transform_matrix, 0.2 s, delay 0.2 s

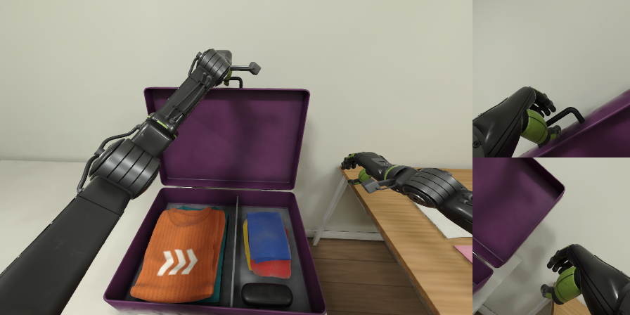R 554 -373 306, 47 3 -88, 88 8 47, 34, tips 15 22 125, 21 71 125, 4 71 125, -12 72 122, -27 73 109. L 794 30 555, 71 -3 -70, -70 3 -71, 28, tips 15 -25 125, 21 -68 125, 4 -68 125, -13 -68 121, -28 -70 109. Base. Head 0 36. Camera 112 -3 698, 81 0 -59, 0 -100 0
right matrix: -0.079 0.879 0.470 0.554 0.997 0.076 0.026 -0.373 -0.013 0.471 -0.882 0.306; gripper: 0.034; thumb: 0.015 0.022 0.125; index: 0.021 0.071 0.125; middle: 0.004 0.071 0.125; ring: -0.012 0.072 0.122; little: -0.027 0.073 0.109
left matrix: -0.038 -0.704 0.709 0.794 -0.999 0.026 -0.027 0.030 0.000 -0.710 -0.704 0.555; gripper: 0.028; thumb: 0.015 -0.025 0.125; index: 0.021 -0.068 0.125; middle: 0.004 -0.068 0.125; ring: -0.013 -0.068 0.121; little: -0.028 -0.070 0.109
base: 0.000 0.000 0.000
head: 0.001 0.630

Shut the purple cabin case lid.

right matrix: -0.079 0.879 0.470 0.554 0.997 0.076 0.025 -0.373 -0.014 0.471 -0.882 0.306; little: -0.027 0.074 0.109
left matrix: -0.037 -0.702 0.711 0.804 -0.999 0.026 -0.027 0.031 0.001 -0.712 -0.703 0.551; gripper: 0.027; thumb: 0.015 -0.025 0.124; index: 0.021 -0.067 0.126; little: -0.027 -0.070 0.109
head: 0.001 0.631
